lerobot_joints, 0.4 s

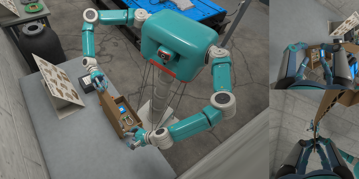R joints 77 64 -101 97 43 32 -28, 520 -132 1136, 32 94 -15, -85 35 39, 0, tips 0 -5 123, 9 0 122, 0 8 123, -6 0 123. L joints 87 49 -100 67 -26 41 -56, 615 162 1095, 22 -68 -70, 44 -57 69, 48, tips 0 31 123, 30 0 123, 0 -31 123, -31 0 123. Torso joints 586. Base. Camera 874 370 1953, -47 -37 -80, -66 75 5
{"right_j1.pos": 76.6, "right_j2.pos": 63.9, "right_j3.pos": -100.6, "right_j4.pos": 97.2, "right_j5.pos": 42.6, "right_j6.pos": 31.8, "right_j7.pos": -28.0, "right_grip.pos": 0, "right_thumb_x.pos": 0.0, "right_thumb_y.pos": -5.3, "right_thumb_z.pos": 123.3, "right_index_x.pos": 8.8, "right_index_y.pos": 0.0, "right_index_z.pos": 122.1, "right_middle_x.pos": 0.0, "right_middle_y.pos": 8.1, "right_middle_z.pos": 122.5, "right_ring_x.pos": -6.3, "right_ring_y.pos": 0.0, "right_ring_z.pos": 123.1, "left_j1.pos": 86.7, "left_j2.pos": 49.4, "left_j3.pos": -100.3, "left_j4.pos": 66.7, "left_j5.pos": -26.4, "left_j6.pos": 41.2, "left_j7.pos": -56.5, "left_grip.pos": 38, "left_thumb_x.pos": 0.0, "left_thumb_y.pos": 30.7, "left_thumb_z.pos": 123.2, "left_index_x.pos": 30.5, "left_index_y.pos": 0.0, "left_index_z.pos": 123.2, "left_middle_x.pos": 0.0, "left_middle_y.pos": -30.5, "left_middle_z.pos": 123.4, "left_ring_x.pos": -30.5, "left_ring_y.pos": 0.0, "left_ring_z.pos": 123.2, "t1.pos": 586.2, "forward.pos": 0.0, "left.pos": 0.0, "turn_left.pos": 0.0}

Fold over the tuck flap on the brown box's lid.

{"right_j1.pos": 59.0, "right_j2.pos": 65.8, "right_j3.pos": -83.5, "right_j4.pos": 106.8, "right_j5.pos": 44.8, "right_j6.pos": 22.4, "right_j7.pos": -69.4, "right_grip.pos": 0, "right_thumb_x.pos": 0.0, "right_thumb_y.pos": 26.7, "right_thumb_z.pos": 94.3, "right_index_x.pos": -28.3, "right_index_y.pos": 0.0, "right_index_z.pos": 86.1, "right_middle_x.pos": 0.0, "right_middle_y.pos": -29.5, "right_middle_z.pos": 84.6, "right_ring_x.pos": 31.0, "right_ring_y.pos": 0.0, "right_ring_z.pos": 82.0, "left_j1.pos": 86.8, "left_j2.pos": 49.3, "left_j3.pos": -100.4, "left_j4.pos": 66.6, "left_j5.pos": -26.4, "left_j6.pos": 41.3, "left_j7.pos": -56.4, "left_grip.pos": 38, "left_thumb_x.pos": 0.0, "left_thumb_y.pos": 30.2, "left_thumb_z.pos": 123.6, "left_index_x.pos": 29.7, "left_index_y.pos": 0.0, "left_index_z.pos": 122.9, "left_middle_x.pos": 0.0, "left_middle_y.pos": -30.6, "left_middle_z.pos": 123.9, "left_ring_x.pos": -30.4, "left_ring_y.pos": 0.0, "left_ring_z.pos": 123.8, "t1.pos": 585.3, "forward.pos": 0.2, "left.pos": 0.0, "turn_left.pos": 0.0}
